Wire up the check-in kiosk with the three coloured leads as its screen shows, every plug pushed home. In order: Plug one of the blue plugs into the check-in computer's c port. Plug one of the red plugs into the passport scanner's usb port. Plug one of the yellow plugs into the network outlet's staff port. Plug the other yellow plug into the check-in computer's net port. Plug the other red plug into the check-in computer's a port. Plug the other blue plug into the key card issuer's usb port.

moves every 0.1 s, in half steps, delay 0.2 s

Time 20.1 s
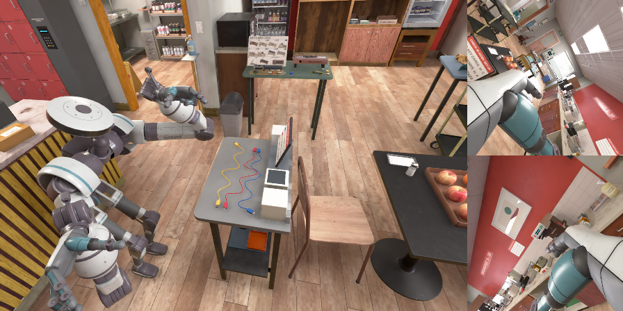C540 R413628307594498467466495406119t521486652i530630654m506630655e361746344 L448597450533496406406488468085t521514652i522371653m508445593e444690543

L552556468506494503500t500493501i500514501
L559568465508494503500t500490501i500512500e491542503
L563576466510492504500t500489501i500510500e490544509
L560580468509490506500t500489500i500510500e491542507
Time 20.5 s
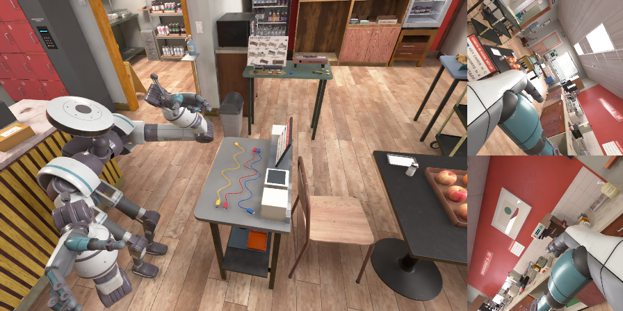C540 R413628307594498466466495406119t521486652i530630654m506630655e361746344 L456605445536500407407488465073t522508653i522385654m508445593e444695542

L556584471509490506500t500489500i500511500e491544507
L553588473511490506500t500489500i500511500e490544509
L551590476511490506500t500489500i500511500e489540506
L548592480511488506500t499489500i500511500e488540502
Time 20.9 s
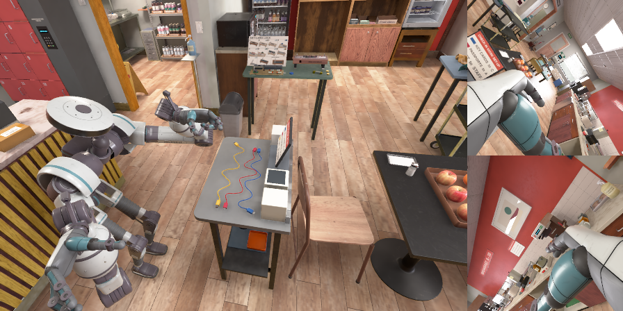C540 R413629307594498466466495406119t521486652i530630654m506630655e361746344 L469623438542507409410487458053t522495653i522398654m508445593e442704544

L545594483511488506500t500490500i501511500e487540504
L541594483513488506500t500490500i501510500e489538506
L539596486513488506500t500490500i500504500e488534508
L537598488513488506500t500490500i500503500e487534506
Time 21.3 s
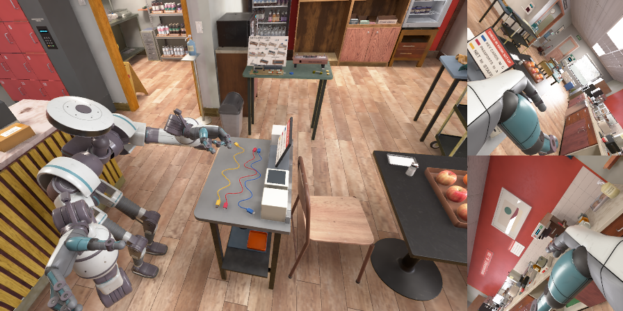C540 R413628307594498466466495406119t521486652i530630654m506630655e361746344 L479643434548517414415487450033t521482653i522411654m508445593e439713545

L532602491513488506500t500499500i499500500e485536504
L527600494513488506500t500496499i501508499m500500498e485534504
L525602498513488506500t500499500i500501500m500500499e485534506
L520602503513486506500t500495500e485534506
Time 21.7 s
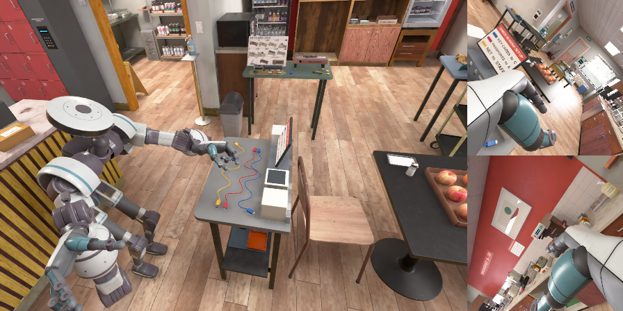C540 R413628307594498466466495406119t521486652i530630654m506630655e361746344 L487665432554527420420489441023t521474653i522414655m508445593e436720546

L510604510515486507500t500499500i500498500m500500501e482534509
L502604512515486507500t500491498i501509498m500500499e482534513
L495604517513488508500t500499500i500500501m500500501e480534513
L493604519513488508500t500497500i500501500m500501500e478536512
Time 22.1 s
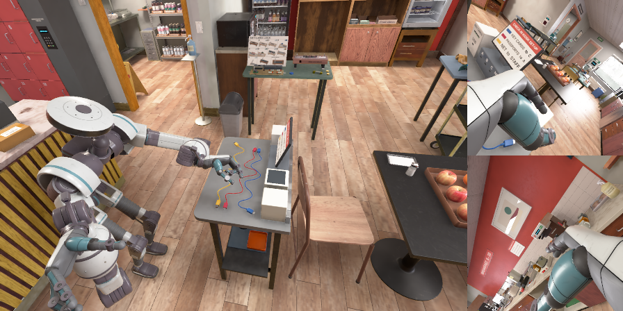C540 R413628307594498467466495406119t521486652i530630654m506630655e361746344 L491687433560537429426492433019t522470653i523416654m508445592e433728547

L490602521515486507500t501492499i501505499m500500497e478534510
L488602520515486507500t500501500i500497500m500500501e478534508
L500602510513488506500m500500501e482532501
L516598499511490506500t499505501i499494501e486528489
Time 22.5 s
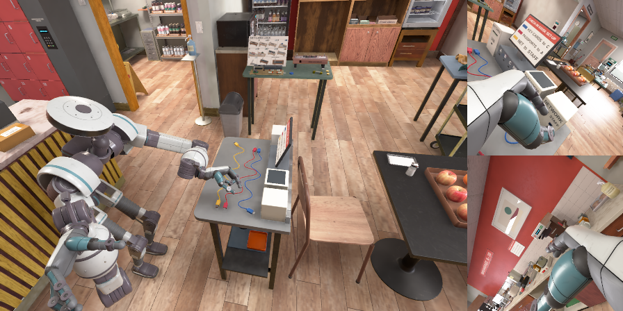C540 R413628307594498467466495406119t521486652i530630654m506630655e361746344 L489710438564547439433495426009t522463652i524422654m509446591e428735551

L522590490511490506500e489524482
L520578487509492506500e491518480
L516560489506494503500e492516485
L512546492504496503500e494514489
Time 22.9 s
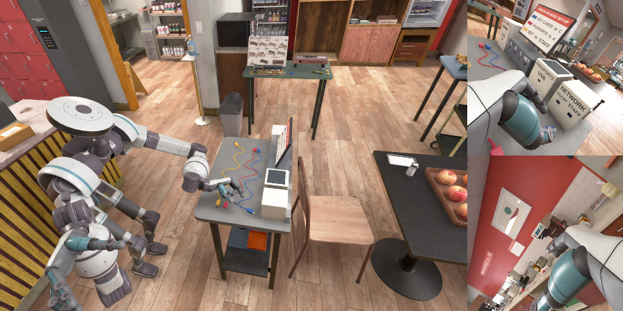C540 R413628307594498466466495406119t521486652i530630654m506630655e362746344 L492730438567554448439499421016t521468653i523416655m509446593e424742549

L507524497
hold
hold
hold
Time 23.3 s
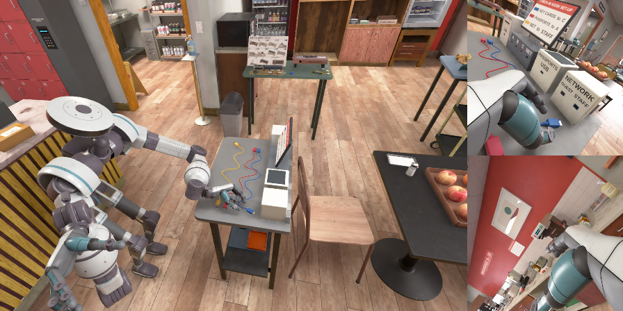C540 R413628307594498466466495406119t521486652i530630654m506630655e361746344 L494738437567556451441500419016t521468653i523416655m509446593e423744547

hold
L515502496
L531508495
L539514494e505494497
L539520496500502500500e504494501
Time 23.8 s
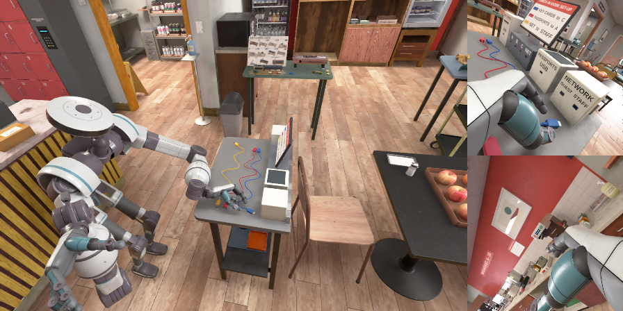C540 R413628307594498466466495406119t521486652i530630654m506630655e361746344 L496738436567556451441500419016t521468653i523416655m509446593e423744547

L529524499e500500502
L514530498e493508503
L504526499
L500520500
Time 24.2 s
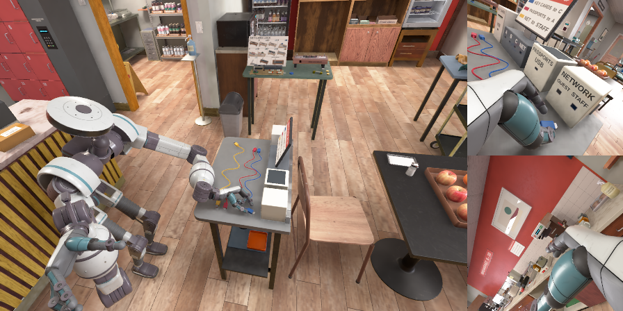C540 R413629307594498466466495406119t521486652i530630654m506630655e361746344 L503743435566556451440500420016t521468653i523416655m509446593e424744546

L500512500
hold
hold
hold
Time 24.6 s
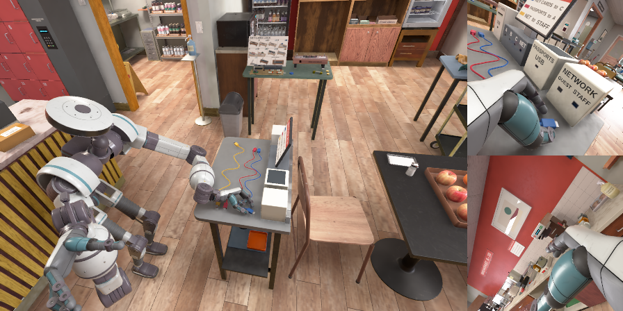C540 R412628307594497466466495406119t521486652i530630654m506630655e361746344 L504745435567555450440500420016t521468653i523416654m509446593e423745546

L496508501t500496500i500502500
L493502503t500495500i500504500
L495500503t500495500
Lt500496500i500504500
Lt500496500i500504500
Lt500496500
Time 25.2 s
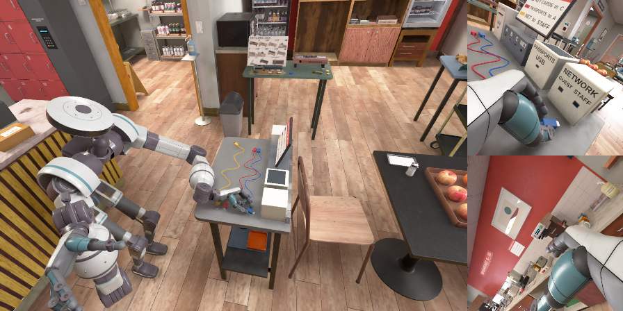C540 R413629307594498467466495406119t521486652i530630654m506630655e361746344 L503745436567556450440500420011t521464653i523419655m509446593e423745546

Lt500496500i501504500
Lt499500500i500501500
Lt500496499i501505499m500500499
L500496502t501491497i501509497m500501496
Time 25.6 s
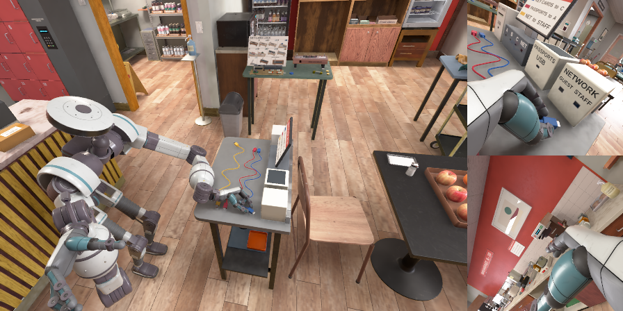C540 R413628307594498467466495406119t521486652i530630654m506630655e361746344 L503745436566556451440500420006t522460653i523422655m509446593e423745547

L502480514500496500500t502488496i502511496
L507464532500492500500m500500496e508484512
L511458555498486500500t500494499i501505499m500500496e508480524
L516460576498482500500t499500501i500502500m500500496e504482535
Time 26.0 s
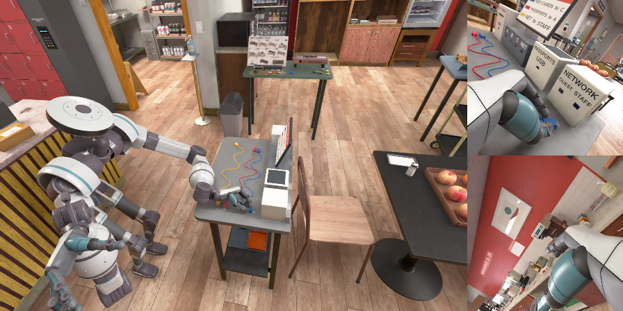C540 R413628307594498467466495406119t521486652i530630654m506630655e361746344 L503743437567556451441500419000t522455652i524429653m509447590e423745547

L517468590498482500500m500500496e499486544
L519472592500482500500t500499500i500504499m500500496e494488548
L520478595500482502500t500499499i500502499m500500496e492488547
L520480595498482502500t500497499i500503499m500500496e492488547
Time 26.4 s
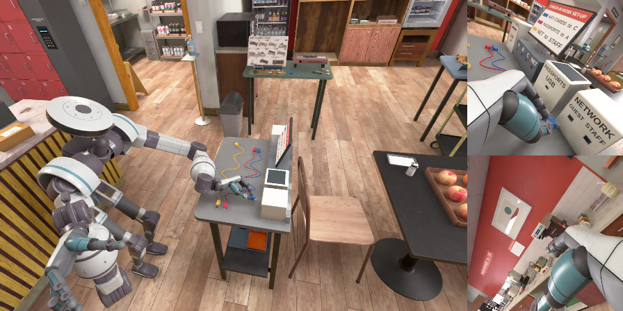C540 R413628307594498467467495406119t521486652i530630654m506630655e361746344 L507734455573555459452499412000t522455652i524428654m509446584e423740557

L520484595498482500500t500499499i500501499m500499497e490488549
L520486595500482500500t500497500i500502500e488488547
L522488595500482500500m500498499e488488547
L522492595500482500500m500499500e486488546
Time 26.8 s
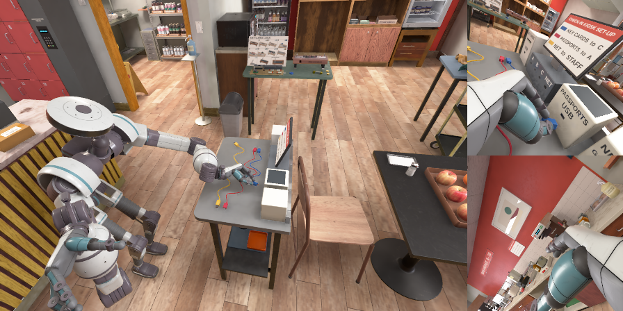C540 R413628307594498467467495406119t521486652i530630654m506630655e361746344 L511730472577555467462497408000t522455652i524428653m509446580e422739565

L524492595498482500500i501504499e484488544
L525494593498482500500t500497499i501505499e485488542
L522502585500482500500e486492536
L520508572500486500500e487494528
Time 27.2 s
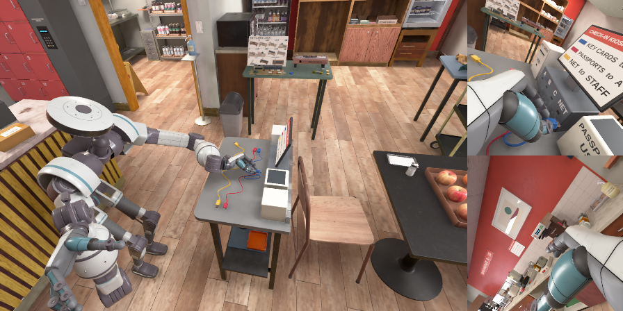C540 R413628307594498467467495406119t521486652i530630654m506630655e361746344 L516728493580555477474497403000t522454653i524428654m509444580e418736575

L519512554500490500500e488496522
L516516535
L509510518i501505498
L501504504
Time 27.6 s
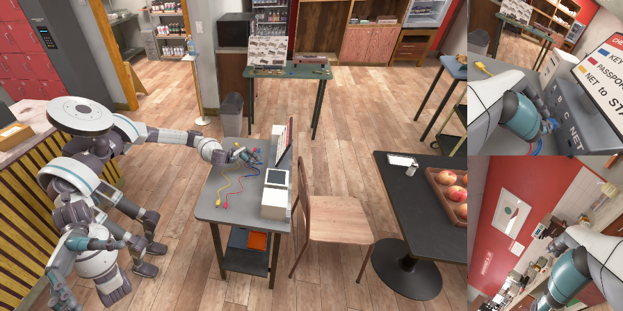C540 R413628307594498467467495406119t521486652i530630654m506630655e361746344 L521729509582555484484496401000t522454652i525428654m509444580e415735582

hold
hold
L502510512501496504500
L504520525501492508500
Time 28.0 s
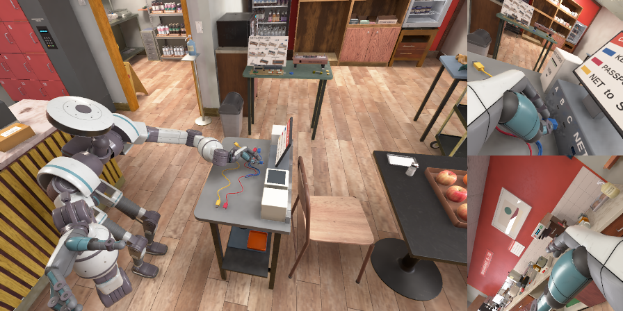C540 R413628307594498467466495406119t521486652i530630654m506630655e361746344 L522731511582555485485496401000t522454652i525429654m509444580e414735583

L506530527502490514500
L506534525503488517500e508498489
L505534519504488515500e510498488
L506532513502492511500
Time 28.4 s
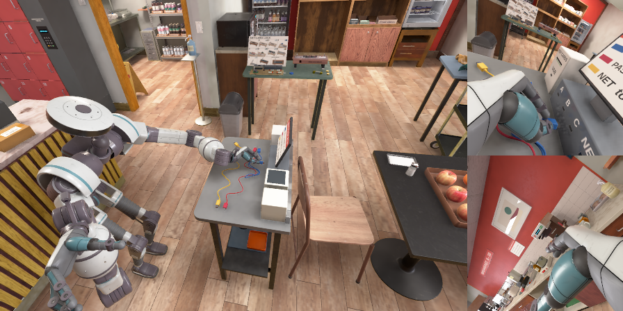C540 R413628307594498467466495406119t521486652i530630654m506630655e361746344 L522735516579560489489496401000t522454652i525429654m509444580e414735582

L503526505
L502518502500498502500
L500510500
L500504500
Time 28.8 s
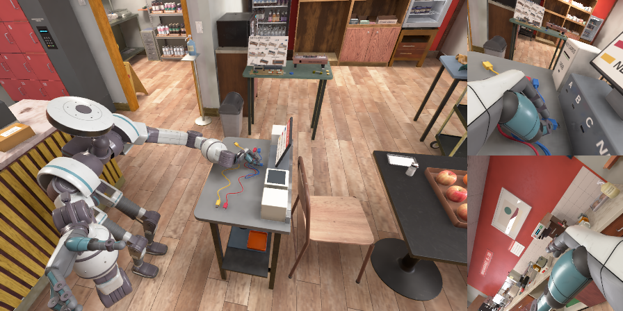C540 R413629307594498467466495406119t521486652i530630654m506630655e361746344 L523741519575566494495497400000t522454652i525429654m509444580e415736581

hold
hold
hold
hold
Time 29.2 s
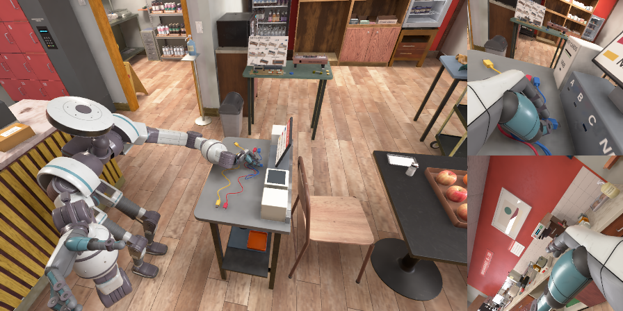C540 R413628307594498466466495406119t521486652i530630654m506630655e361746344 L523743519575566495496497400000t522454652i525429654m509444580e415737580

Li500504499
Lt500499500i500501500
Lt500501500i500499500
hold
Lt500502500i500499500
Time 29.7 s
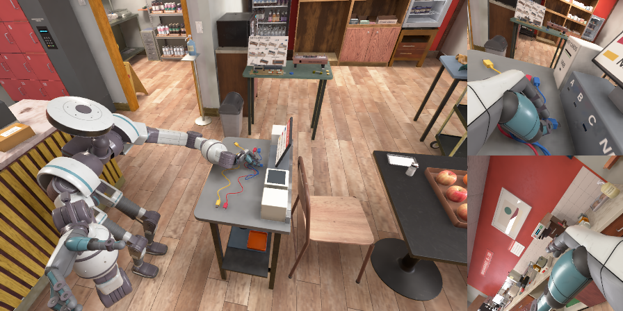C540 R413628307594498467466495406119t521486652i530630654m506630655e361746344 L523743519575566495496497400000t522454652i525428654m509444580e415737580

Li500499500
Lt500504500i500497500
Lt500508500i499493500m500500502
Lt499510500i498490500m500499505
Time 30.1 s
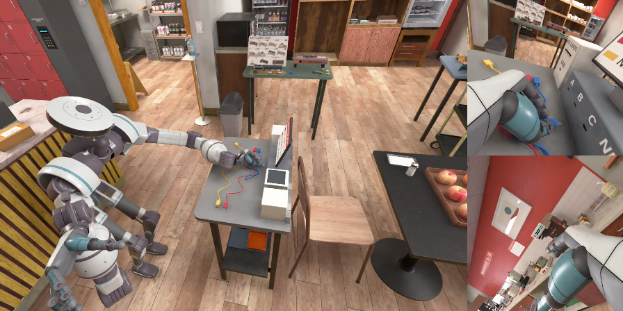C540 R413628307594498467466495406119t521486652i530630654m506630655e361746344 L523743519575566495496497400000t522456652i525427654m509444580e415737580

Lt499509501m500501508
Lm500501504
Lm500503506
Lm500501505
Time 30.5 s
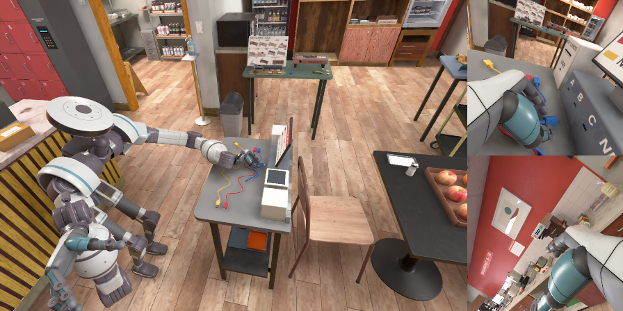C540 R413628307594498467466495406119t521486652i530630654m506630655e361746344 L523743519575566495496497400014t521465653i523418654m509444584e415737580

Lm500501504
Lm500499503
hold
L500498500
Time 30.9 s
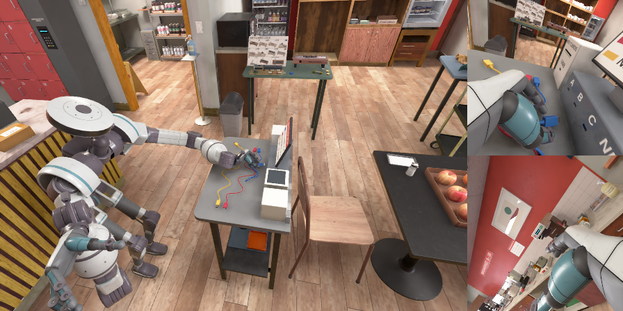C540 R413628307594498467466495406119t521486652i530630654m506630655e361746344 L523743519575566495496497400016t521468653i523416654m509446592e415737580

L498492502501506496500
L494486501501512492500
L488484500502516490500
L482484497500520488500
L476490496500520488500e472492548
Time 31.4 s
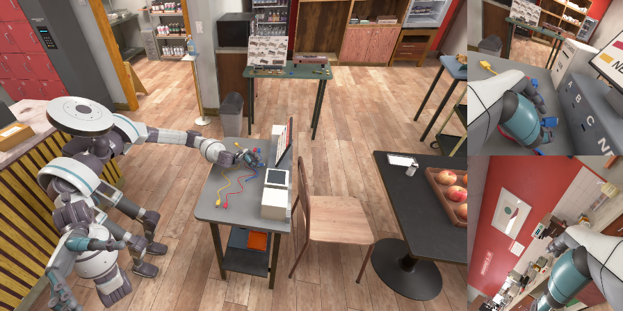C540 R413629307594498467466495406119t521486652i530630654m506630655e361746344 L523741519577563491490498400017t521468653i523416654m509446592e414736583

L474496496500516490500e473492542
L477498494501512492500
L481500495501508494500
L489502496
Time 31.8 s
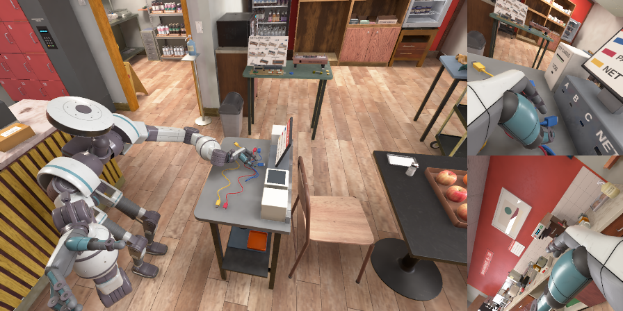C540 R413628307594498467467495406119t521486652i530630654m506630655e361746344 L518738517580557481478499403017t521468653i523416654m509446592e408735592

hold
hold
hold
R500498500
R500494500e520498515
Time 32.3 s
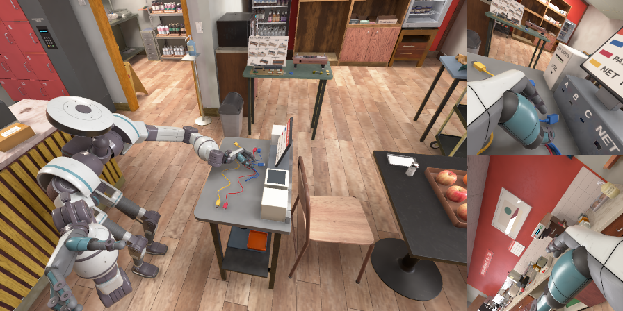C540 R413628307594498467466495406119t521486652i530630654m506630655e361746344 L516739516580556480475500403017t521468653i523416654m509446592e406735594

R498490500e533494530 L500502500
R500486502e537490535 Le495488503
R500480502e531484532 Le493484503
R500476500e531478532 Le492482501
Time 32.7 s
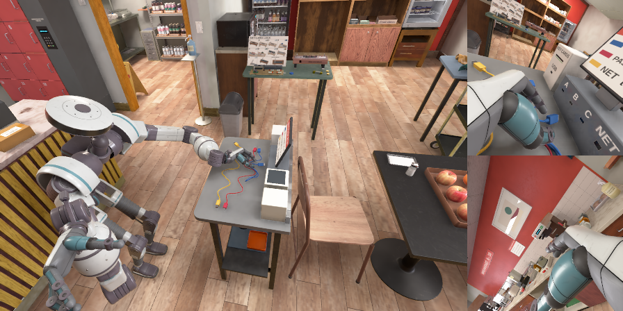C540 R412627307594498467467495406119t521486652i530630654m506630655e365745347 L516739516581556480475500403017t521468653i523416654m509446592e406734594

R498472500e529474533 L500502500e490480500
R498468500e527470533 Le490478500
R500464500e527464533 Le488474500
R500462500500500498500e525462535 L498504500e488472500
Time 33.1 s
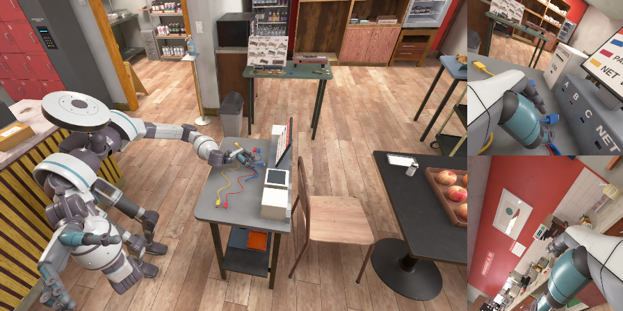C540 R412621307594498467467495406119t521486652i530630654m506630655e372740353 L516739516581556480475500403017t521468653i523416654m509446592e405731594

R500460500e522458536 Le488470498
R500456500e522454536 Le486468498
R498454500e520450536 Le486466498
R498454502e520448538 L500504502e485466495
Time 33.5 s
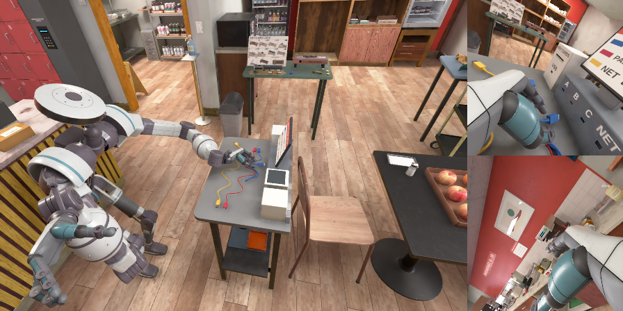C540 R412613307594497467467496406119t521486652i530630654m506630655e377732360 L516739516581556480475500403017t521468653i523416654m509446592e402725593

R498452502e518448538 Le485464495
R500452500e516446539 Le485462493
R500454500e513448541 L498502500e485462493
R500456500e509448542 Le485462491
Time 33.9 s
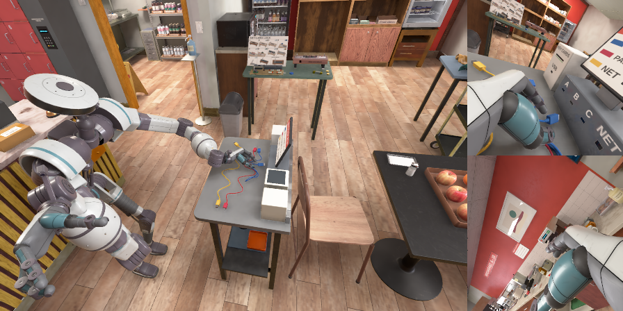C540 R412602307594497467467495406119t521486652i530630654m506630655e381720368 L516739517581556480475500403017t521468653i523416654m509446592e399717592

R500456500e507448544 Le486460489
R498458500e502450547 Le486458489
R500464500e498454550 Le486456487
R500468500e498456548 L498500500e486460487
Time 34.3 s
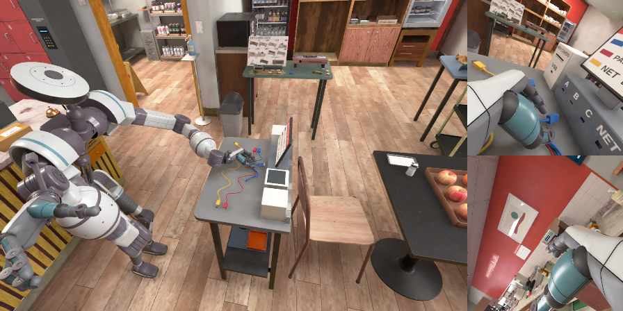C540 R412592307594497467467495406119t521486652i530630654m506630655e384708376 L516739516581556480475500403017t521468653i523416654m509446592e396709590

R500470500e501460545 Le488468490
R502476500e501464541 L498500500e490474490
R504480499e504468539 L500498500e491478492
R502484498e504472535 L502494500e493480493
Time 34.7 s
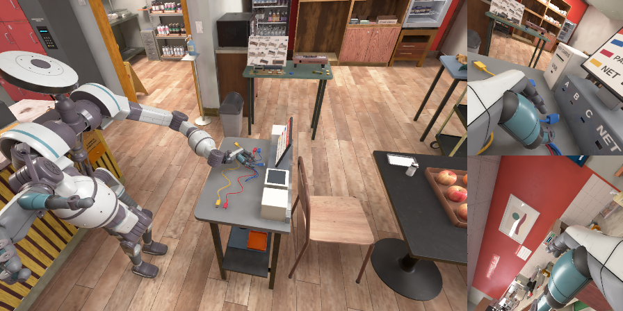C540 R411586307594497467467495406119t521486652i530630654m506630655e383699386 L516739517580556480475500403017t521468653i523416654m509446592e394701587

R504490499e507478534 L500498500e495486495
Re509482530 L502494500e496490497
R504500501e510488524
Re506494513
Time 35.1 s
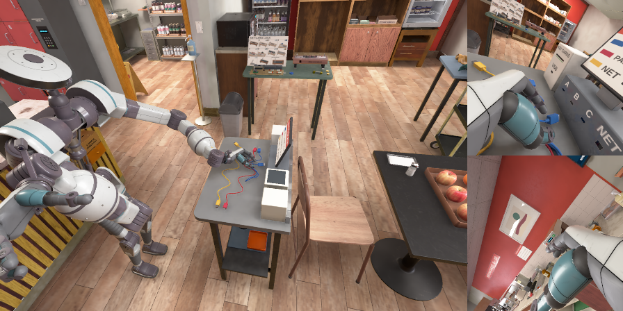C540 R412583307594497467467495406119t521486652i530630654m506630655e384693394 L516739517580556480475500403017t521468653i523416654m509446592e392697586

hold
R496494499500502500500
L500496500
hold
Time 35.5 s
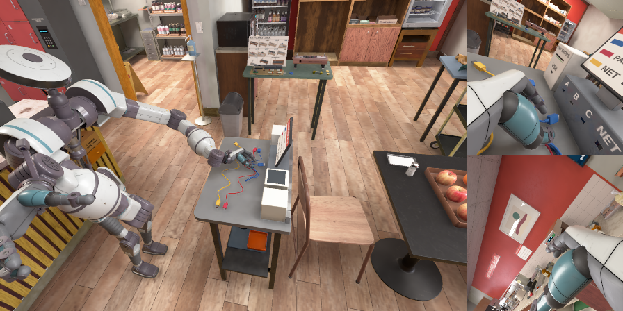C540 R413584307594497467467495406119t521486652i530630654m506630655e385691397 L516739517580556480475500403017t521468653i523416654m509446592e392696585

L505496493
L513496484500498500500e504514476
L520498477500496500500e503528460
L523500473500494500500e508526451
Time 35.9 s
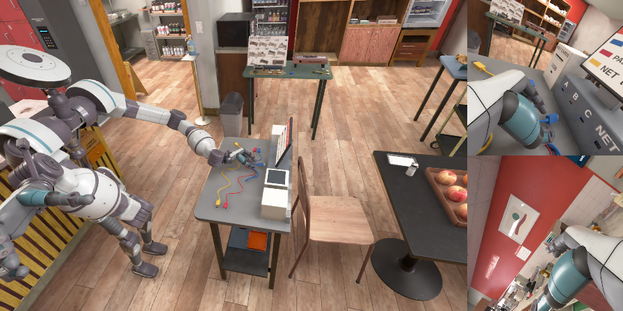C540 R413584307594498466466495406119t521486652i530630654m506630655e385691397 L516739516580556480476500403017t521468653i523416654m509446592e392696585

L525500474500488498500
L527502474500484498500
L523512486500484500500e514518440
L517512505500482500500e502526450
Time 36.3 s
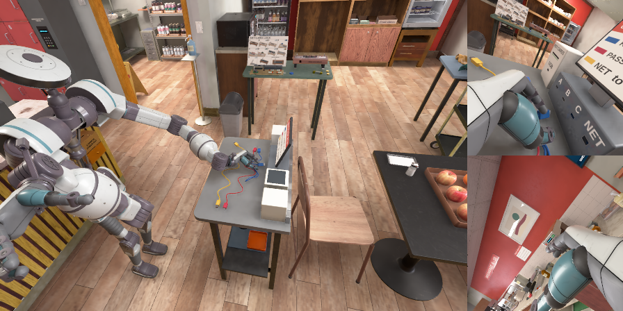C540 R413583307594497466466495406119t521486652i530630654m506630655e385691397 L522739511582556485482500402017t521468653i523416654m509446592e394701575

L510508522e494520475
L503504531e491508505
L502498537500498498500e492498521
L498500534e494496523
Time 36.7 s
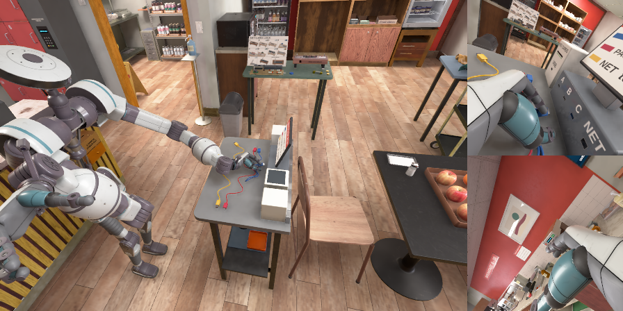C540 R413584306594498466466495406119t521486652i530630654m506630655e385691397 L525742513582556493491500400017t521468653i523416654m509446592e395705565

L500500526
L501496520
L500498512
L499500506
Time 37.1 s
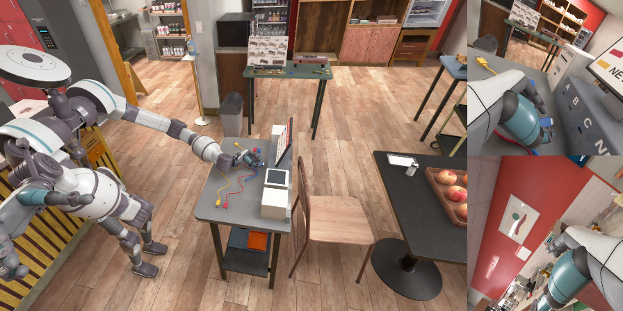C540 R413583307594497466466495406119t521486652i530630654m506630655e385691397 L525741519583556493492500400017t521468653i523416654m509446592e394705570

hold
hold
L500490488
L500482476
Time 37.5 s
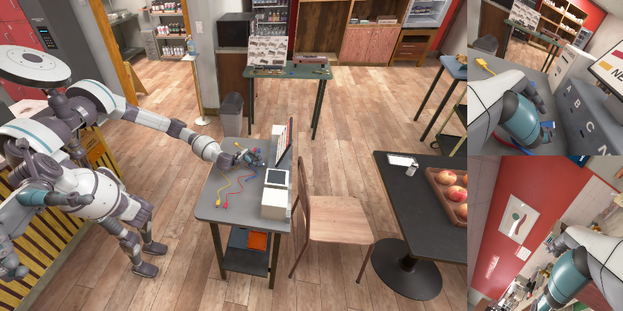C540 R413583307594498466466495406119t521486652i530630654m506630655e385691397 L525741521583556493492500400017t521468653i523416654m509446592e393705571

L502484466
L502498466
L500512478
L501522494
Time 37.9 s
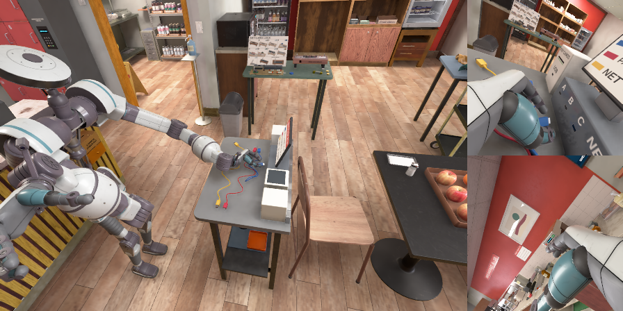C540 R413583307594498466466495406119t521486652i530630654m506630655e385691397 L525739515583556493492500400017t521468653i523416654m509446592e394705568

L500522510e499500504
L500514512
L501506508
Li499498501
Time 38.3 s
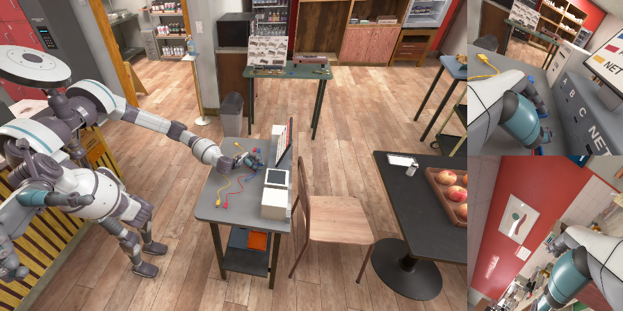C540 R413583307594497466466495406119t521486652i530630654m506630655e385691397 L525743515583555493492500400016t521468653i523418654m509446592e394706566

Li499497501
Li499496501
L500504502
L500500502i498495501
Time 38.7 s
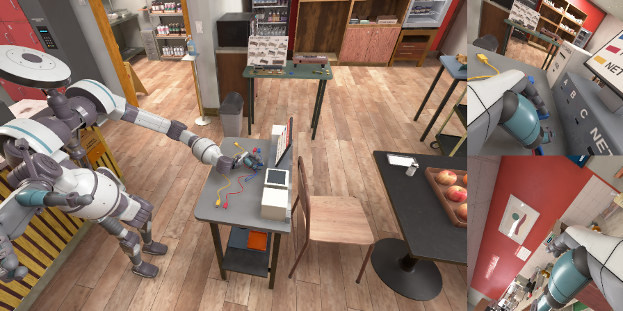C540 R412584307594498466466495406119t521486652i530630654m506630655e385691397 L525743515583555493492500400015t521468653i523418654m509446592e394706566

L502496502
L502494502i498495501
L501492504
L501490508i499500500
